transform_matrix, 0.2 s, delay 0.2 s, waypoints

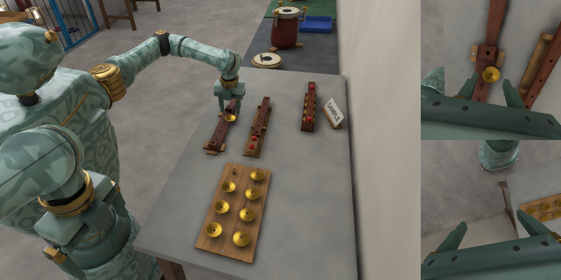R 410 -182 272, 0 0 -100, 0 100 0, 110. L 405 515 59, 0 1 -100, 100 6 0, 54. Base. Camera 706 -316 713, -32 66 -68, 92 37 -7
right matrix: -1.000 0.000 -0.001 0.410 0.000 1.000 -0.001 -0.182 0.001 -0.001 -1.000 0.272; gripper: 0.110
left matrix: -0.059 0.998 -0.004 0.405 0.998 0.059 0.008 0.515 0.008 -0.003 -1.000 0.059; gripper: 0.054
base: 0.000 0.000 0.000

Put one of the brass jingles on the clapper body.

right matrix: -1.000 0.000 -0.001 0.411 0.000 1.000 0.000 -0.183 0.001 0.000 -1.000 0.272
left matrix: -0.066 0.998 -0.002 0.404 0.998 0.066 0.000 0.513 0.000 -0.002 -1.000 0.054
base: -0.001 -0.001 0.000
